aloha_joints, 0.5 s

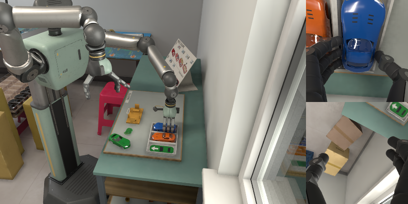R joints 155 26 -134 98 -75 50 95, 515 -216 457, 6 -1 -100, 62 78 3, 104, tips 0 -62 145, 23 60 147, 0 60 147, -23 103 129. L joints 91 20 -114 63 -67 12 66, 641 184 51, 0 -2 -100, -36 93 -2, 56, tips 0 41 144, 23 -32 146, 0 -33 146, -23 -33 146. Torso joints 772. Base. Camera 1099 -900 995, -39 74 -55, 88 47 2
[1.583, 0.354, -1.993, 1.108, -1.177, 0.209, 1.159, 0.45, 0.000, 0.041, 0.144, 0.023, -0.032, 0.146, 0.000, -0.033, 0.146, -0.023, -0.033, 0.146, 2.700, 0.445, -2.346, 1.707, -1.303, 0.876, 1.666, 0.82, 0.000, -0.062, 0.145, 0.023, 0.060, 0.147, 0.000, 0.060, 0.147, -0.023, 0.103, 0.129, 0.772, 0.000, 0.000, 0.000]

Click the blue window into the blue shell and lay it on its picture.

[1.583, 0.354, -1.993, 1.108, -1.178, 0.209, 1.159, 0.51, 0.000, 0.044, 0.144, 0.023, -0.038, 0.146, 0.000, -0.039, 0.146, -0.023, -0.039, 0.146, 2.700, 0.445, -2.346, 1.707, -1.303, 0.876, 1.667, 0.82, 0.000, -0.061, 0.145, 0.023, 0.060, 0.147, 0.000, 0.060, 0.147, -0.023, 0.102, 0.129, 0.772, 0.000, 0.000, 0.000]
